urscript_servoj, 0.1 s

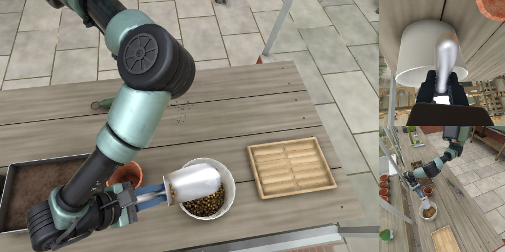R joints 8 95 121 97 99 104 -153, 408 -166 144, 34 65 -68, -78 60 18, 17. Torso joints 693. Camera 504 -207 693, -25 36 -90, 80 60 2
servoj([0.1391, 1.6661, 2.1181, 1.6970, 1.7300, 1.8169, -2.6720])
rq_move(202)
set_torso([0.693])

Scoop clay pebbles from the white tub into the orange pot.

servoj([0.1242, 1.6729, 2.1082, 1.7146, 1.7286, 1.8068, -2.6622])
rq_move(255)
